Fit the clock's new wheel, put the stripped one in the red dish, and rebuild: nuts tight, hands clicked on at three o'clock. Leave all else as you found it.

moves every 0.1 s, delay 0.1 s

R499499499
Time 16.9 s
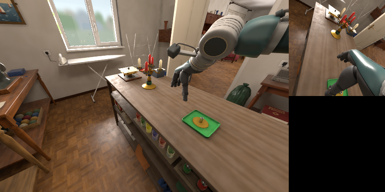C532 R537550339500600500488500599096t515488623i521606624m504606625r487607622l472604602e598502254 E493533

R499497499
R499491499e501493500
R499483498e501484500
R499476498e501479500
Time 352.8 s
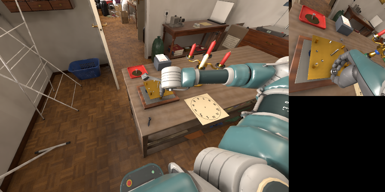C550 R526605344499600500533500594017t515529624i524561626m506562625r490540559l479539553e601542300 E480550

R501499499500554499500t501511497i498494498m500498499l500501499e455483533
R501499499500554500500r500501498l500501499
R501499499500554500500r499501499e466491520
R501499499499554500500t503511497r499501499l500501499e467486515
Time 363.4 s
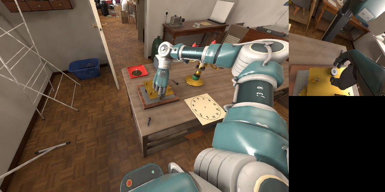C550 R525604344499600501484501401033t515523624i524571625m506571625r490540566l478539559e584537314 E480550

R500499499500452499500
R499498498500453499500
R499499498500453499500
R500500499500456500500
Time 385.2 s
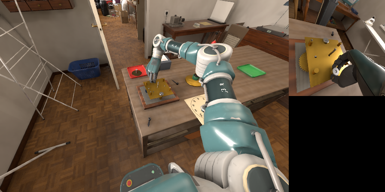C550 R517605373502600499439501421017t515530624i524560625m506562625r490543556l478542551e567545323 E480550

R497498499501552501500
R497499499501546502500t500510498i499497499m500497499
R497499500501529502500t500504500i500499500m500499500
Rt501500500i500501500m500501500
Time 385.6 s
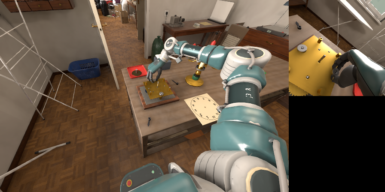C550 R516605373501600499404501473017t514529625i524560625m506562625r490543556l478542551e581544316 E480550

Rt501500500i500502500m500502500
Rt501500499i500503500m500503500
Rt500500499i500503500m500503500
Rt500497499i500507500m500506500r500499501l500499501
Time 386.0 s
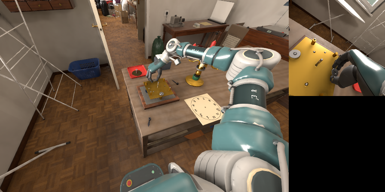C550 R516605373500600499402500482023t515525625i524562625m506564625r490543556l478542551e584543315 E480550

R500499499501500500500t499496499i500508500r500500503l500500503
Rr500499504l501498505
Rt499500500r500498507l500499503
Rt500501500l501498504
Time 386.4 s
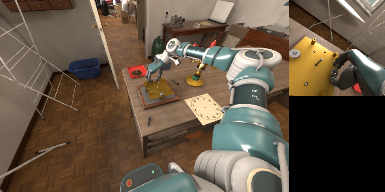C550 R516605373500600500402500482034t515521624i524570625m506570625r490542560l478540555e584543314 E480550

R500499498r500499505
R500498498500496500500r500500502l501499503
R500497499500478499500t500501500r500500502
R499498499501458499500r500500501
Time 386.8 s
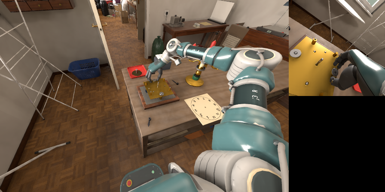C550 R516605373500600500402500480033t515522624i524571625m506570625r490540565l479539558e584543315 E480550

R497498499500447500500l500500501
R498498499500445500500e444502524
R499497498500445500500
R500496498500445500500
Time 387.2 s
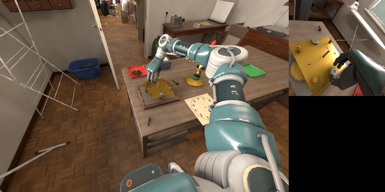C550 R516605373500600500437500423032t515523624i524571625m506570625r490540566l479539559e566545324 E480550

R500498498500445499500
R500499498500445499500e462493506
R499499498500444499500
R499498498500444499500e482485500
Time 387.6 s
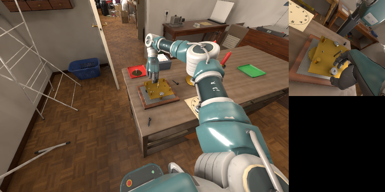C550 R517604373499600500511501401032t515523624i524571625m506570625r490540566l479539560e549544328 E480550

R500498498500445499500
R500497499500446500500
R500498499500446500500
R499499498500446500500
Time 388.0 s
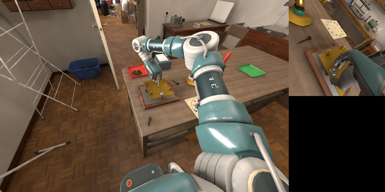C550 R517603373500600500579500439032t515523624i524571625m506570625r490540566l479539560e547536327 E480550

R499501498500446500500e520483493
R499501498500446500500
R499500498500446500500
R499500498500446500500
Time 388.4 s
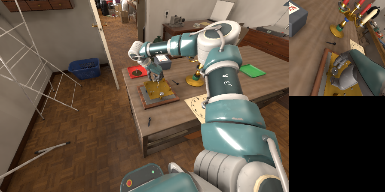C550 R517604373500600500599500514032t515523624i524571625m506570625r490540566l479539560e556530324 E480550

R499499499500445500500e545504485
R499498499500445500500
R500499499501446501500
R499500498501446501500e549518476
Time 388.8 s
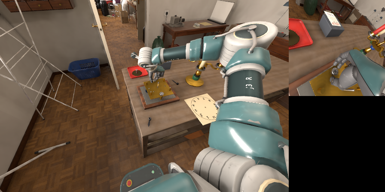C550 R516604373501600499550500587032t515523624i524571625m506570625r490540566l479539560e578530316 E480550

R500501498500447501500
R500501499500450500500
R500500500501468501500
R500499500501488501500
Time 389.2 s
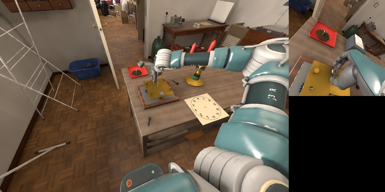C550 R516604373501600499485501599032t515523624i524571625m506570625r490540566l479539560e590536308 E480550

hold
R499500500500500500500
R500500499
R500500499500499500500t500501500i500497500m500498500
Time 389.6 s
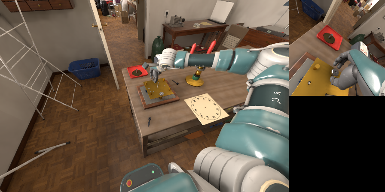C550 R516604374500600500474500597032t515523624i524571625m506570625r490540566l479539560e592537307 E480550

R500500498500487500500t500504500i500495500m500495500
R500501498499472500500i500495500
R500501499500467500500t500504500i500494500m500495500
R500499500501478501500t500503500i500494500m500495500
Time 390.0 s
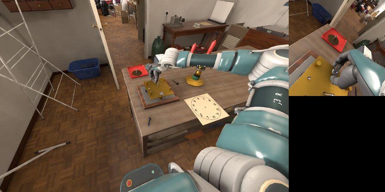C550 R516604373501600499455501590025t515526624i524566626m506566625r490540566l479539560e594538305 E480550

R499499499501491500500t500503500i500494500m500495500
R499499498500498500500t500499500i500494500m500497500
Ri500494500m500500499
Rt500502500i499499500m500498499
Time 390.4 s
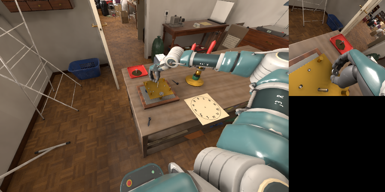C550 R516604373500600500438500579019t515527624i524560626m506563626r490540566l479539560e595539304 E480550

Rt500507499i499497499m500496499r500500499l500501499
R501500498t501510498i499496498m500494498r500500497l501500497
R501499499500502500500i499495498l501500497
R501499499500513500500r500500497l501500497
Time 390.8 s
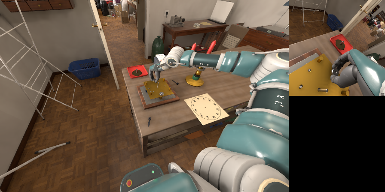C550 R516604373500600500439500579017t515528624i524559626m506562626r490540564l479539558e596539304 E480550

R501498498500525499500t500509498i499494498m500494498r500500497l501500497
R500498498500534499500t500510497m500493497r500500497
R500499498500538500500i498493497r500500497l500500498
R500499498500544500500m500491496r500500497l500500498e477489517
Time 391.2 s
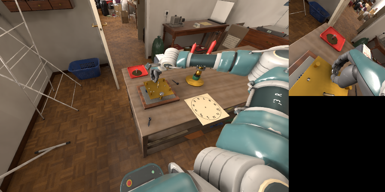C550 R517604373500600499479500598017t515530624i524559626m506563626r490540560l479539554e593538307 E480550

R500499498500550499500t501509498l500501498
R500499498500554499500r500501498
R500499498500555499500
R500499498500555499500e453495524
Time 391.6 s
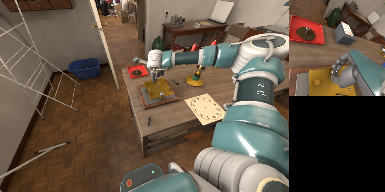C550 R517605373499600500542501591017t515529624i524560625m507563626r491540558l479540552e582534314 E480550

R500499497500554499500i499493498m499492497r499501499l500501499
R500499497499552499500
R500499497499552499500
R499499497499553499500t500510497r500501499l500501499e463508512
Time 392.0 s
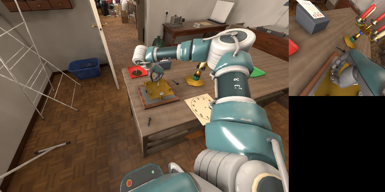C550 R517605373499600500593501536017t515529624i524559625m506562625r490541557l479541551e565534322 E480550

R499498497499554499500e463503509
R499498497500555499500e467504507
R498498497500555499500e471507506
R498498498500555500500
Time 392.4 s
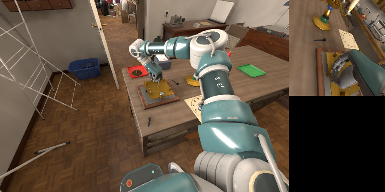C550 R518604373501600500591500458017t515529624i524559625m506562625r490542556l478542551e551536326 E480550

R498499498500555500500
R498499498500555500500
R498499498500554500500
R498498498501554500500e516508499
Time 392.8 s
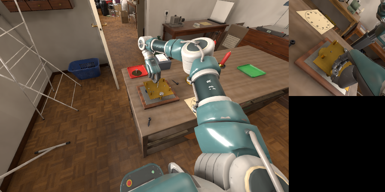C550 R517605373501600499524499403016t515529624i525559626m506562625r490542556l478542551e547543328 E480550

R499498499501555500500
R499497499501555501500
R499498499501555501500
R498497499501555500500
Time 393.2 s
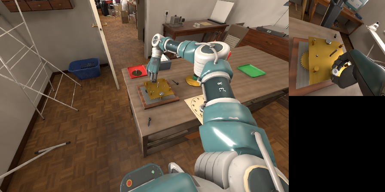C550 R517605373501600500447500415016t515529624i525559626m506562625r490542556l478542551e562544325 E480550

R498497500501554500500
R499497500501551501500
R499498499501545501500t500508499i499495499m500495498r500501500
R499498500501528501500t500503499i500498499m500498499
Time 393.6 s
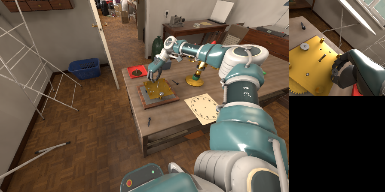C550 R517605373501600499404500473017t515529624i525559626m506562625r490542556l478542551e581542316 E480550

R499498500501511500500t500499500i500501500m500501500r500499500
R499498500501502500500i500502500m500501500r500499500
Rt500498500i499502500m500502500
R500500498t500498500i500502500m500503500
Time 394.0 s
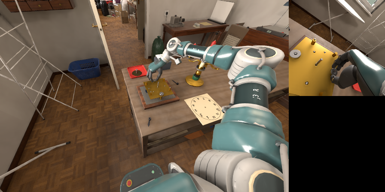C550 R517604373500600500402500482020t515527624i525562626m506563625r490542556l478542550e584542314 E480550

Rt500495500i500507500m500507500r500500501l500499501
Ri499510499r500498503l500499503
Rt500498500i499507499r500499506l500498506
Ri499503500m500502500
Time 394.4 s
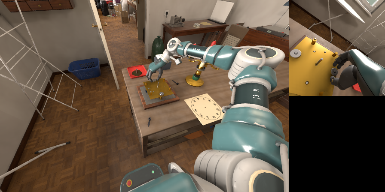C550 R517604373500600500402500482032t515523624i524569625m506569626r490540558l478541553e584542314 E480550

Rr500500503l500500502
Rr500500502l501500502
R500498498500496500500r500500502
R500497499500478500500r500500502l500500502
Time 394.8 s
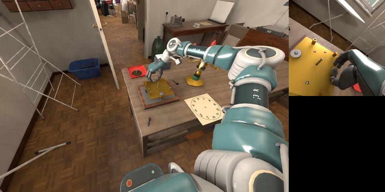C550 R517604373500600500402500482033t515523624i524571626m506571626r490540563l479540557e584542314 E480550

R499497499500458500500r500500502l500500502
R498498499500447500500r500500502e448504527
R498498499500445500500
R499498498500445500500
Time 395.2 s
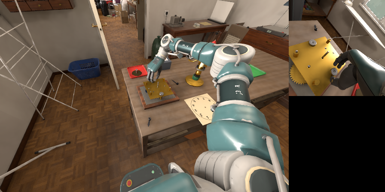C550 R517604373500600500429500429033t515523624i524571626m506571626r490540566l478540559e571543321 E480550

R500499498500445500500
R500500498500445499500
R499500498501445499500e463496507
R499500498501445499500
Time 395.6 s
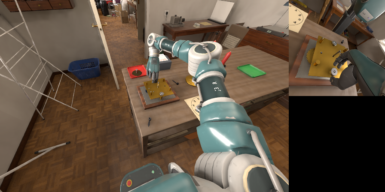C550 R517604373499600500511500401033t515523624i524571626m506571626r490540566l479540559e549543328 E480550

R500498498500445499500e483485500
R500498498500445499500
R500497499500445500500
R500499499500445500500
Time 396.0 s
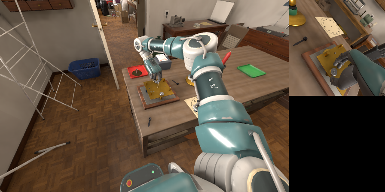C550 R517603373500600500579500439033t515523624i524571626m506571626r490540566l479540559e547536327 E480550

R500500499500446500500
R499501498500446500500e521483492
R499500498500446500500
R499500498500446500500
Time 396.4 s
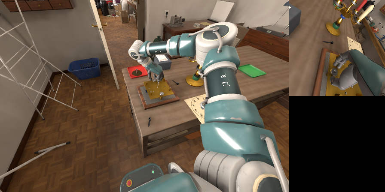C550 R517604373500600500600500505033t515523624i524571626m506571626r490540566l479540559e553531325 E480550

R499500498500446500500
R499499498500446500500e545504485
R499498498500446501500
R499499499500446501500
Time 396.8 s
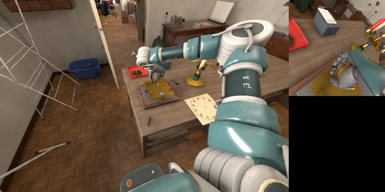C550 R517604373500600499559501581033t515523624i524571626m506571626r490540566l479540559e574530318 E480550

R499501499501446501500e548518476
R500502499501447500500
R501502499500448500500t500502500i500497500m500497500
R500500499500453501500t500504500i500494500m500495500
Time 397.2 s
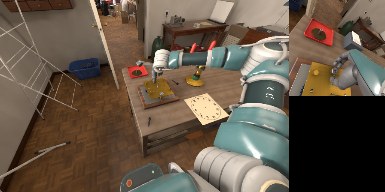C550 R517604373501600499484501599032t515523624i524570626m506570626r490540566l479540559e590536308 E480550

R500500500500459501500t500504500i500494500m500495500
R500501500500465501500t500504500i500494500m500494500
R500500500500478501500t500504500i500494500m500494500
Ri500494500m500499500
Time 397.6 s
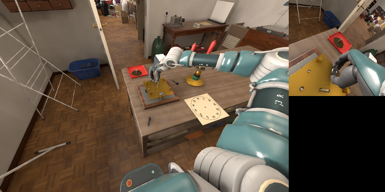C550 R517605373501600500441501581021t515528624i524563626m506564626r490540566l479540559e595539305 E480550

Rt500499500i500498499m500499499
Rt500504499i499497499m500497499r500500499
Rt501508498i499496498m500494498r500500497l500500498
Ri499495498m500495498l501500497
Ri499494498m500495498r500500497
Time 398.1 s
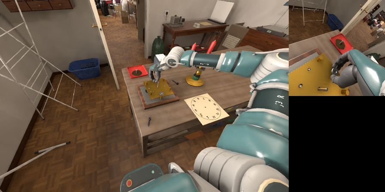C550 R517605373500600500439500579018t515529624i524562626m506563626r490540565l478540559e596539304 E480550

Rr500500497l501501498
R500499499501507500500t500508498m500494498l500500498
R501498499500519500500t500509498r500500497l500500498
R500498498500530500500t500508498l500500498
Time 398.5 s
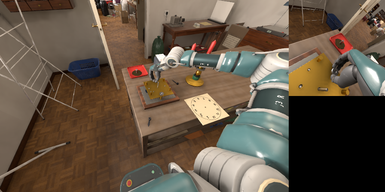C550 R517605373500600500442500581018t515529624i524561625m506563625r490540561l479540555e596539304 E480550

R500498499500536500500t501507498r500500497l500501498
R500499499500541499500t501508498l500501498
R500499499500547499500t501507499r499501498l500501498e473489520
R500499499500552499500m500495498
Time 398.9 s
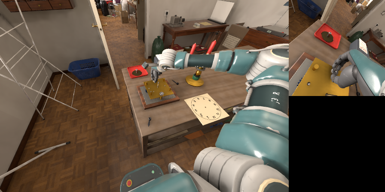C550 R517605373500600499487501599017t515530624i524562626m506563626r491540558l479541553e591537308 E480550

R500499499500554499500t500506498l500501499
R500499499500554499500r500502499e455493524
R500499498500553499500
R500499498500552499500
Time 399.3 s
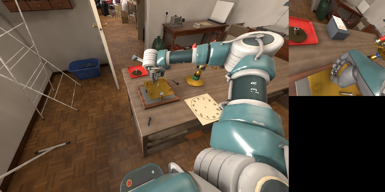C550 R517605374500600499560501580018t515529624i524561625m506562625r490542557l478542551e575533318 E480550

R500499498500552500500
R500499498500552499500t501508499i499496499m500496499e463507513
R500498498500553499500e463502510
R500498498500554499500t501510498m500496498
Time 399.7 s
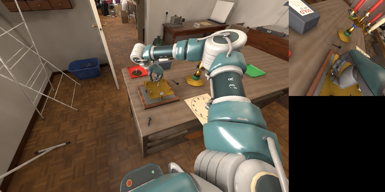C550 R517605373500600500600500507018t515529624i524560625m506562625r490543556l478542551e555535326 E480550

R500498498500554500500t501511497i499495498m500495497e472506506
R500499499500554500500t502511497i499494498
R500499499501555500500
R500500498500555500500m499494498e491515504
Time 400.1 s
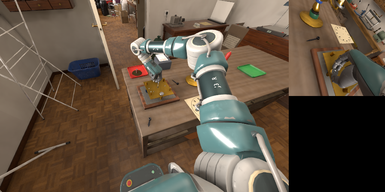C550 R518604373500600500575500433017t514530624i524561625m507563625r490543556l478542551e547539328 E480550

R500499498500555500500
R499499499500555499500
R500498499500555500500t502509498i499495499
R500498499500554500500t502507498m500495498
